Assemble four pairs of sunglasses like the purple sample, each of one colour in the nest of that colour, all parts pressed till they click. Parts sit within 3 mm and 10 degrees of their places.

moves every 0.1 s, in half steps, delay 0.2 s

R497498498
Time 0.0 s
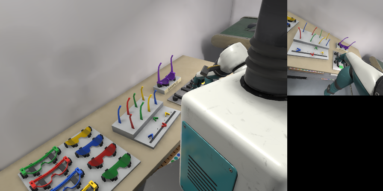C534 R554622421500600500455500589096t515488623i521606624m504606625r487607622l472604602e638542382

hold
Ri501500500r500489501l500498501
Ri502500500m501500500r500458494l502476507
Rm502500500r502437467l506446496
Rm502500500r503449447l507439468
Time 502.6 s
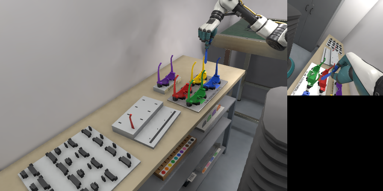C534 R579605504484597482428476435000t515537624i517552626m506545563r490542556l478542551e655592481

hold
hold
hold
hold
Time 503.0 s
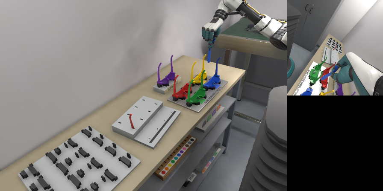C534 R582604505484597482427476436000t515537624i517552626m506545563r490542556l478542551e660592482

hold
hold
hold
hold
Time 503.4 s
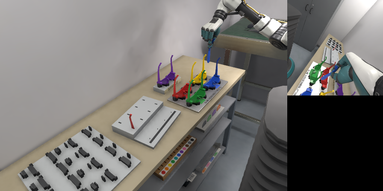C534 R582605505484597482427476436000t515537624i517552626m506545563r490542556l478542551e660592482

R498522503499498497500
R497552510499498495500
R496584507t503509497r500501500
R500602500
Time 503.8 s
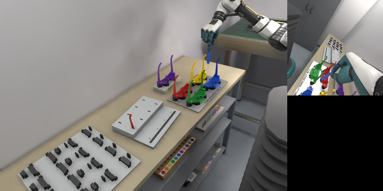C534 R582608506485597482427477436000t515537624i517552626m506545563r490542556l478542551e659593482

R502606497
R502598497
R500574496
R500548496
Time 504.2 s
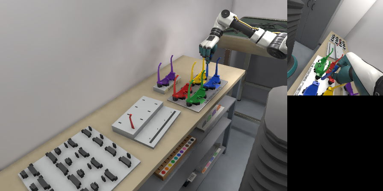C534 R582631507486597481427477436000t516537624i517552626m506545563r490543556l478542551e657601477

R499522497
hold
hold
hold
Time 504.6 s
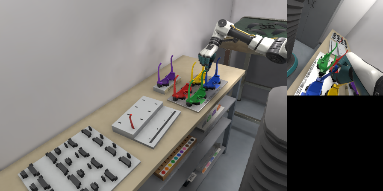C534 R582640507486597481427477436000t516537624i517552626m506545563r490543556l478542551e655606474

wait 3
R501500498502494501500
R500506500501488503500
R498508499
R499508497
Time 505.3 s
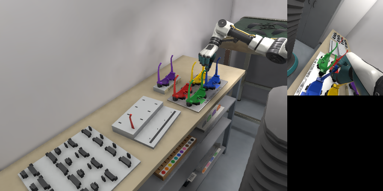C534 R582641507486597482428477434000t516537624i517552626m506545563r490543556l478542551e655606474

hold
hold
hold
R499504497
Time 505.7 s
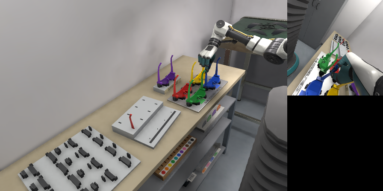C534 R581642507486597481431476432000t516538624i516552626m506545563r490543556l478542551e652606474

hold
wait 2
R501494498
R502486497
R499486497
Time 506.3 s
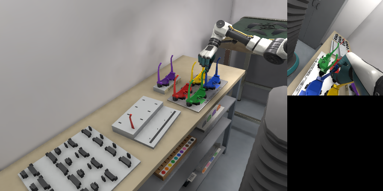C534 R581642507486597481431477432000t516538624i516552626m506545563r490543556l478542551e652606474

hold
Rt501509498
R500496496
hold
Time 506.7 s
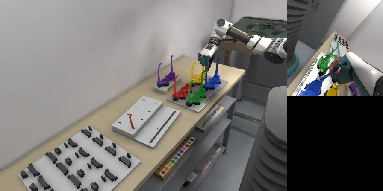C534 R582640507486597481431477432000t516538624i517552626m506545563r490543556l478542551e653606474

hold
hold
R499500495
R495504492
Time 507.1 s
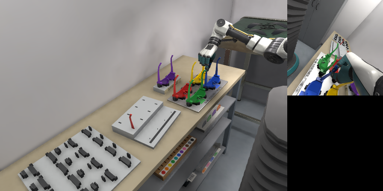C534 R581640507486597481431477432000t515538625i517552626m506545563r490543556l478542551e653606474

R495510492
R499510495
R502506497
hold
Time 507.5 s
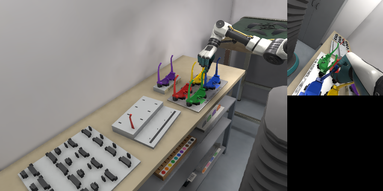C534 R581642506486597481431476432000t515538625i516552626m506545563r490543556l478542551e652607474

R501506498
hold
hold
hold
R501496498
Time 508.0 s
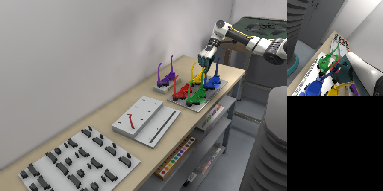C534 R581642507486597481431476432000t515538624i516552626m506545563r490543556l478542551e652607474

R501488498
R499488497
hold
R500494496
hold
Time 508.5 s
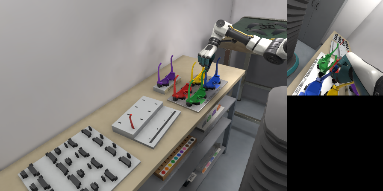C534 R581641507486597481431477432000t515538625i516552626m506545563r490543556l478542551e652606474

hold
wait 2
R503500499
R503504502
R502506501
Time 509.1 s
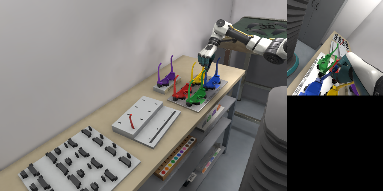C534 R581640506486597481431477432000t515538625i516552626m506545563r490543556l478542551e652606474

R501508498
hold
hold
hold
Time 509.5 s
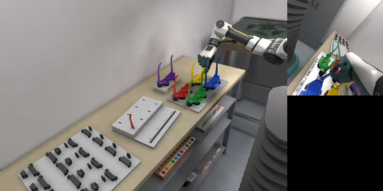C534 R581642507486597481431477432000t515538625i516552626m506545563r490543556l478542551e652607474

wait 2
Rt501505499i501495499
Rt500501500i500499500
Rt500498500i500502500
Rt500496499i499505500
Rt500490499i498513499m500499503r500499502l500499501
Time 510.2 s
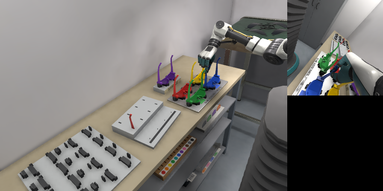C534 R581643507486597481431477432000t515537625i517552626m506545563r490543556l478542551e652607474

Rt500487499i497522499m500499507r500500504l500500503
Rt500492500i498517499m500497505r500499504l500499504
Rt500498500i499505499m500500506
Rt500502500m500500505r500497504l501498504
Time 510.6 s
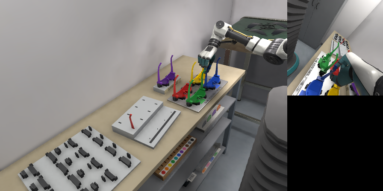C534 R581643507486597481431477432010t515528624i515562626m506544566r490542558l478541552e652607474

Ri501496500m500501504r500498504
R502490497r500499505l501499503
R509476496m500500502r500500502
R515464498r500500502l500500502
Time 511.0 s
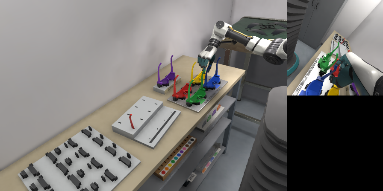C534 R581643507486597481431477432015t515526624i515568625m506543573r490540563l478539557e652607474

R515464498m500500501l500500501
R513472498
R505484499
hold
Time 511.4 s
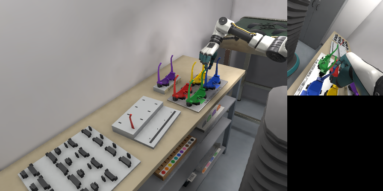C534 R584637507486597481431477432014t515526624i515567625m506543574r490540566l478539560e656604475

hold
hold
hold
R515498486508500495500
